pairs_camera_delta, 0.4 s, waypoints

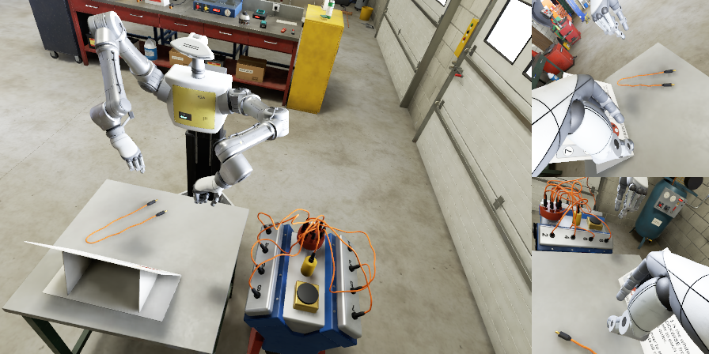R -503 -40 1234, -3 65 76, 67 58 -47, 15, tips 15 29 134, 16 73 136, 7 47 80, -11 43 71. L -216 91 1141, -11 72 69, 99 17 -2, 15, tips 15 -29 134, 17 -73 135, 7 -47 80, -11 -44 71. Base. Camera 1200, 14 -73 -66

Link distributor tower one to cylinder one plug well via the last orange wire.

R: position x=-18 y=+122 z=+103 rotation rx=-0.6 ry=+0.6 rz=-1.6 grip=+1 thumb thumb_x=-1 thumb_y=-1 thumb_z=+1 index index_x=+0 index_y=+0 index_z=-1 middle middle_x=+0 middle_y=+0 middle_z=+0 ring ring_x=+0 ring_y=+0 ring_z=+0 | L: position x=-1 y=+1 z=+0 rotation rx=+0.0 ry=+0.1 rz=-0.1 thumb thumb_x=+0 thumb_y=+0 thumb_z=+0 index index_x=+0 index_y=-1 index_z=+0 middle middle_x=+0 middle_y=+0 middle_z=+0 ring ring_x=+0 ring_y=+1 ring_z=-1 | base forward=+0 left=+0 turn_left=+0.0
